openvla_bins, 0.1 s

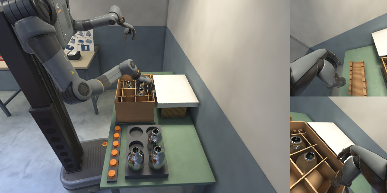R -4 -43 1017, -1 79 62, 96 -17 24, 62, tips 17 8 123, 27 86 124, 6 86 124, -13 40 67. L -121 -465 1223, -1 79 61, -80 37 -48, 44, tips 17 -16 124, 26 -77 124, 6 -77 125, -13 -40 66. Base. Camera 832, 1 -79 -61

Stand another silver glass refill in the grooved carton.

133 142 110 128 140 137 165 128 128 128 128 128 128 128 128 128 128 128 128 128 128 128 128 128 128 119 128 128 128 128 128 128 128 128 128 128 128 128 128 128 128
